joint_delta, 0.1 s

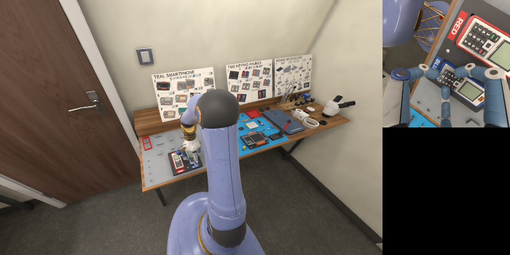R joints 1 21 0 117 -1 59 -1, 382 -13 22, -30 -2 -95, 95 0 -30, 35, tips 0 -23 131, 23 12 132, -24 12 132. Torso joints 382. Base. Camera 18 124 648, 68 -23 -69, -32 -95 0

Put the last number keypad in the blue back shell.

R500503500496500504501485t500500500i497500499m504500498
